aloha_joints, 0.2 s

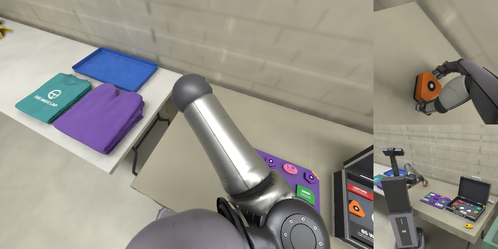R joints 107 -18 -27 87 165 3 -102, 565 -263 30, 0 0 -100, 66 -75 0, 60, tips 12 3 104, 20 76 105, 5 76 105, -8 34 55. Torso joints 743. Base. Head -14 57. Camera 119 -18 662, 52 -13 -84, -25 -97 0
[1.865, -0.311, -0.478, 1.512, 2.879, 0.061, -1.784, 0.75, 0.012, 0.003, 0.104, 0.020, 0.076, 0.105, 0.005, 0.076, 0.105, -0.008, 0.034, 0.055, 0.743, 0.000, 0.000, 0.000, -0.250, 0.999]

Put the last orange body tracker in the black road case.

[1.846, -0.321, -0.492, 1.509, 2.881, 0.047, -1.767, 0.75, 0.013, 0.003, 0.105, 0.020, 0.076, 0.105, 0.006, 0.076, 0.105, -0.008, 0.034, 0.055, 0.743, 0.000, 0.000, 0.000, -0.251, 0.999]
